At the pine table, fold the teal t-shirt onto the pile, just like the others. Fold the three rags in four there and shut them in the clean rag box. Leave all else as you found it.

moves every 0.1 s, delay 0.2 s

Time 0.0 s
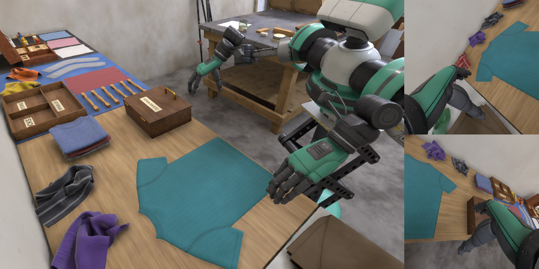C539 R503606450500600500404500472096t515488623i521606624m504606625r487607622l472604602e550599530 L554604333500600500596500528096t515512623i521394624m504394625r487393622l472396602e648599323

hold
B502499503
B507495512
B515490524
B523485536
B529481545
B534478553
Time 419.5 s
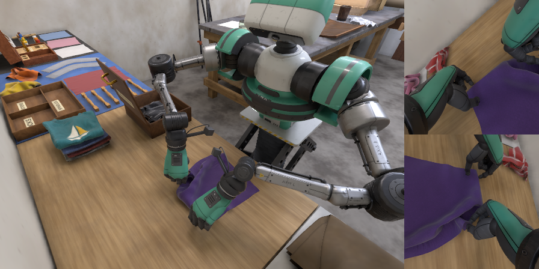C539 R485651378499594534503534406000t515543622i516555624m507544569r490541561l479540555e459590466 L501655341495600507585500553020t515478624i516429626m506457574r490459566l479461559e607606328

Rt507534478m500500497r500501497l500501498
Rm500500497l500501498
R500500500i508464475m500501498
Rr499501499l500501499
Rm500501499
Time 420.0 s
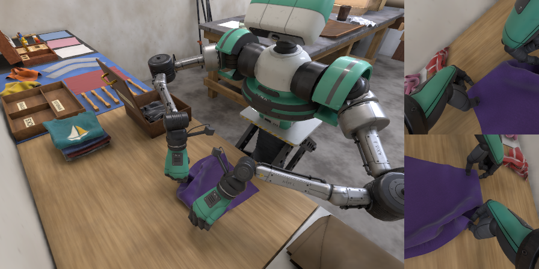C539 R485651378499594534503534406000t513546621i517553624m507544564r491541557l478541552e459590466 L501655341495600507585500553020t515478624i516429626m506457574r490459566l479461559e607606328

Rr499501499
Rr500501499 L500502500
L500503501
L500503501
L500504500
hold
L501503500
hold
Lt501500501
L500503500
hold
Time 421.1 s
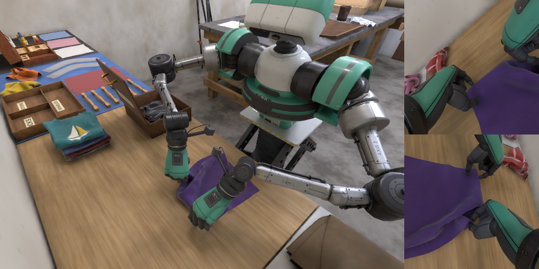C539 R485651378499594534503534406000t513546621i517553624m507545563r490543556l478542551e459591466 L501656341496600507585500552019t514477624i516429626m506457574r490459566l479461559e607607328

hold
Lt502500500
L500503500501500500500
L500503500501500499500
L500503500501500498500
L500503500502500498500
Li499499500
hold
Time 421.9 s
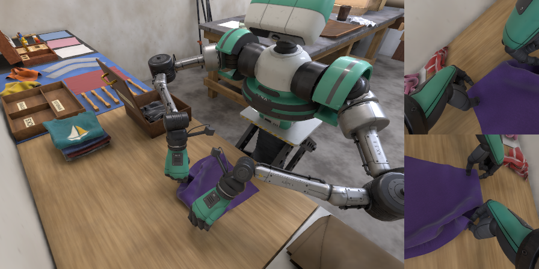C539 R485651378499594534503534406000t513546621i517553624m507545563r490543556l478542551e459591466 L501656341497600508585498552020t515478625i516429626m506457574r490459566l479461559e606607328

Lt499500500
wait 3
L501503500500500500500i499498500
L501504500499499500500
L501504500499499500500t499500499
Lt499497499i500502500
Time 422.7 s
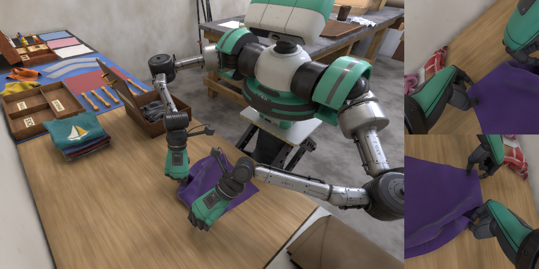C539 R485651378499594534503534406000t513546621i517553624m507545563r490543556l478542551e459591466 L501656341497600509585498552019t515478625i515430625m506457574r490459566l479461559e606607328

L501503500t500488498i501510498m500500498r500500499l500500499
Lt502477494i503521494m500500497r500500497l500500497
Lt503469489i505530489m500500497l501500497
L500502500t502482494i503517494m500500497r500500497
Lt500496500i499503500m500500497r500500497l501499498
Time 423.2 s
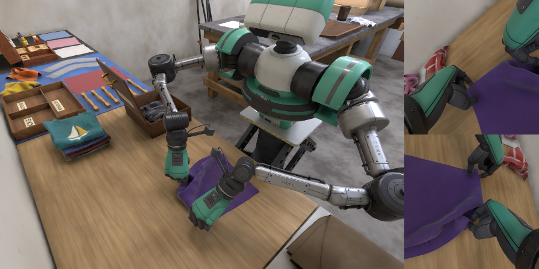C539 R485651378499594534503534406000t513546621i517553624m507545563r490543556l478542551e459591466 L501656341497600508585498553003t516467622i516439623m506457572r490460565l479461558e606607328

L500502501t499503502i497497502m500500497l500500498
L500503500i498497502m500500497r500500497l500500498
Lm500500497l500500498
Lt499504502i499497501m500499498r500499498l500499499
Lt499505502i499496501m500499500r500499500
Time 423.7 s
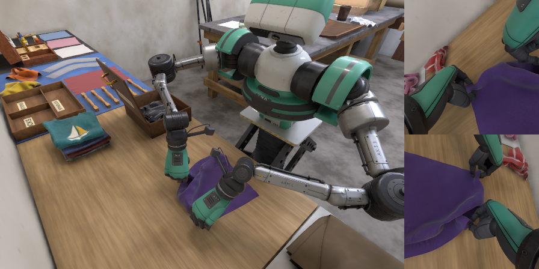C539 R485651378499594534503534406000t513546621i517553624m507545563r490543556l478542551e459590466 L501656341497600508585499553000t516460622i517444623m506457568r490460560l479461555e606607328

Lt499507502i499494502m500500502r500500502l500500502
Lt499510502i499492502m500501505r500501506l501502503
Lt499511502i499492502m500499505l500501505
L501504500t499511502i498491502m500499504r500500504l500500504
L501504500t499510502i498491501m500500502
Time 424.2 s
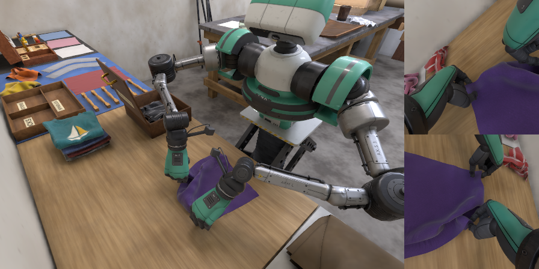C539 R485651378499594534503534406000t513546621i517553624m507545563r490543556l478542551e459591466 L501656341496600508585499553001t515464623i516441624m506457569r490460563l479461556e606607328

L501504500t500510502m500500502
L501504500i499492501r500500501
L501503500t500500501i500499500m500501502
Lt501490498i502509498m500501499r500500499l501500499
Lt502479494i503520494m500500497r500500497l501500497
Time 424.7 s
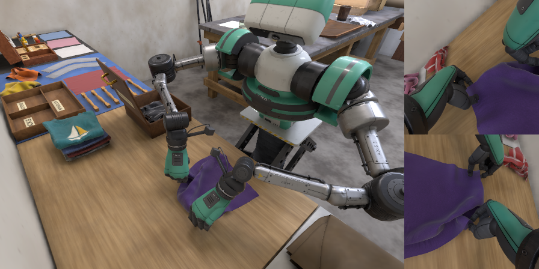C539 R485651378499594534503534406000t513546621i517553624m507545563r490543556l478542551e459591466 L501656341497600508585499553012t515471624i515433625m506456573r490460566l478461559e606607328

Lt503471488i504527489m500500497
Lt501483493i502515494m500500497r500500497l501500497
L500502500t500493497i499506498m500500497r500500497
L500502500t499497500i497502500m500500497r500500497l500500498
Lt501499500i500501500m500500497r500500497l500500498
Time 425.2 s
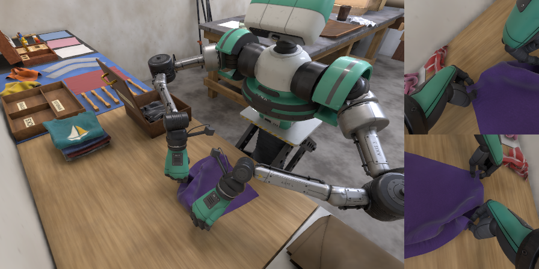C539 R485651378499594534503534406000t513546621i517553624m507545563r490543556l478542551e459591466 L501656341497600509585498553000t516459621i518445622m507456570r490460562l479461556e606607328

L501503500t501501501i500500501m500500497r500500497l500500498
Lt500502501i499499501m500500497r500499498l500499498
Lt500501501m500499498l500499499
Lt500502501m500499500r499498500l500499500
Lt501496499i501504499m500500501l500500501
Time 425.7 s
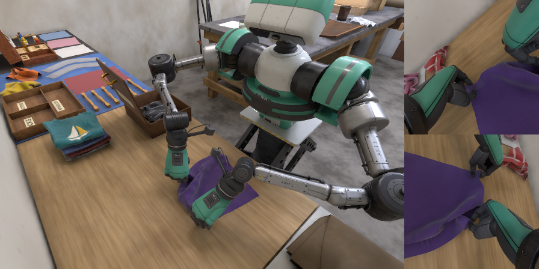C539 R485651378499594534503534406000t513546621i517553624m507545563r490543556l478542551e459590466 L501656341496600508585499553000t515460622i516444624m507456565r491460558l479460553e606607328

Lt502490496i502510496
Lt503479491i504520490
Lt505470484i506529483m500500499r500499499l500499499
Lt505465480i507533479m500499498r500499498
Lt506464478i508534477l500499498
L500503499i508535477m500500498r500499498
Lt506464478
hold
Li508536477
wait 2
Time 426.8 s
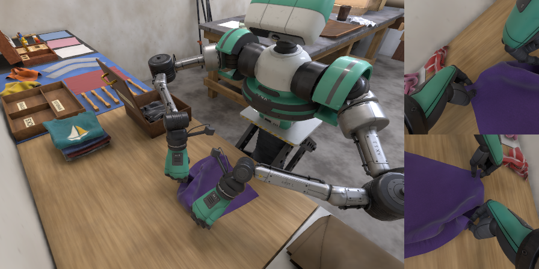C539 R485651378499594534503534406000t513546621i517553624m507545563r490543556l478542551e459591466 L501656341497600508585499553000t515457622i517445623m507455563r490457556l478458551e606607328

Lt506464477i508536476
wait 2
R498496500499502500500 L500499500
R497491501497505500500 L500494500499500500500
R495485501495508500500 L500487499
R494481501494510500500 L501481499499501501500
R493481501494511500500 L501479499
R492483501493511500500 L501480499499500501500
R490484500493510500500 L500481498
